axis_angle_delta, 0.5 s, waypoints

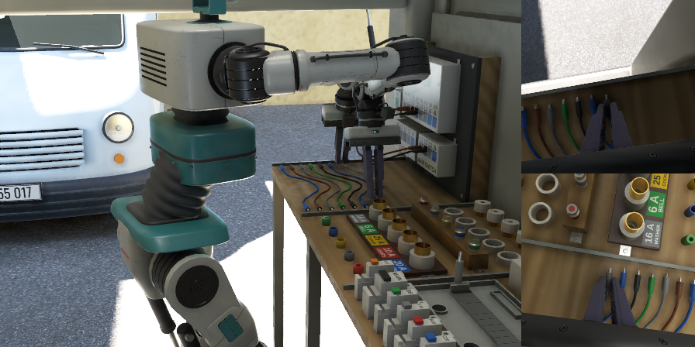R 434 -151 29, -8 -24 -97, -95 31 0, 10. L 543 150 30, 9 23 -97, 93 -36 0, 10. Base. Camera -511 -1349 540, 44 85 -29, 88 -47 -1

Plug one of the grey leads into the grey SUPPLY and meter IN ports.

right position: -0.4 1.0 4.9; rotation: 0.11 -0.02 0.99 24.2; gripper: 0.0
left position: -2.5 -3.0 9.8; rotation: -0.44 0.29 -0.85 31.2; gripper: 0.0
base: 0.0 0.0 0.0
